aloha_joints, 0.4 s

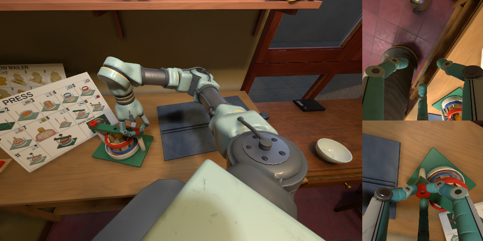R joints 76 43 -65 115 -146 138 161, 447 -209 165, 0 1 -100, 81 58 1, 22, tips 0 -19 144, 18 5 144, -16 12 144. L joints 96 54 -83 106 -128 125 19, 472 296 219, 0 0 -100, 98 18 0, 60, tips 0 38 147, 33 -19 147, -33 -19 146. Torso joints 370. Base. Head -49 46. Camera 78 -60 586, 45 -53 -72, -76 -65 0
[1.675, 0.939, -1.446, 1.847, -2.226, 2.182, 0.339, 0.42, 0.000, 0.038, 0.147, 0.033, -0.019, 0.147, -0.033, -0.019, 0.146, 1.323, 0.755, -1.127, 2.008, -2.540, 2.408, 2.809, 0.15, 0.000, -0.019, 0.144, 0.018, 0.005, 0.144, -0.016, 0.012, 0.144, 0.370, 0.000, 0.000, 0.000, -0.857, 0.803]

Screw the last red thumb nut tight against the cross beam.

[1.674, 0.937, -1.447, 1.844, -2.226, 2.182, 0.338, 0.42, 0.000, 0.039, 0.147, 0.033, -0.019, 0.147, -0.033, -0.019, 0.146, 1.302, 0.746, -1.094, 2.005, -2.582, 2.450, 2.876, 0.03, 0.000, -0.017, 0.144, 0.011, 0.006, 0.142, -0.011, 0.007, 0.142, 0.370, 0.000, 0.000, 0.000, -0.856, 0.803]
